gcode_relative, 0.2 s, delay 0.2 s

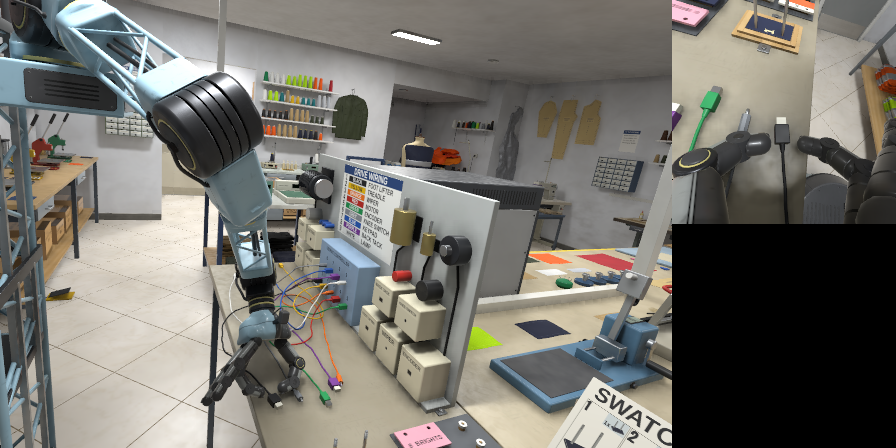R 451 -324 16, -1 -70 -71, -98 -13 14, 30, tips 0 -28 158, 30 125 157, 0 26 160, -30 125 157. Base. Camera 230 -982 565, 43 87 -24, 90 -41 11

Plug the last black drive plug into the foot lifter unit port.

G91 G1 X0.0 Y0.0 Z0.0 A0.0 B0.0 C0.0 S30.3
